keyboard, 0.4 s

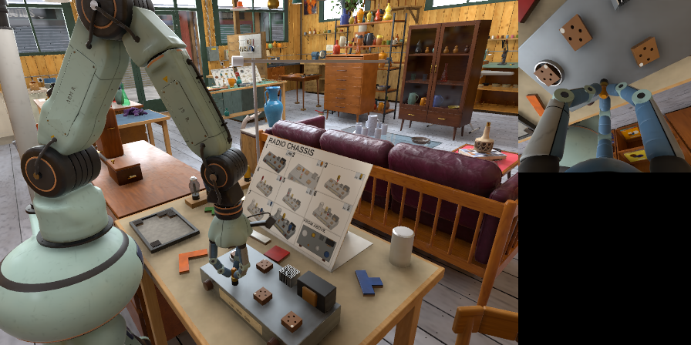R -81 475 574, -1 100 0, -34 0 -94, 10, tips 0 -14 146, 10 6 146, -11 7 147. Base. Camera 565, -2 38 92, 100 5 0

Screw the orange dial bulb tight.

> s1 e40 x10 thumb 0 3 -2 index -3 -1 -2 middle 3 -3 -2
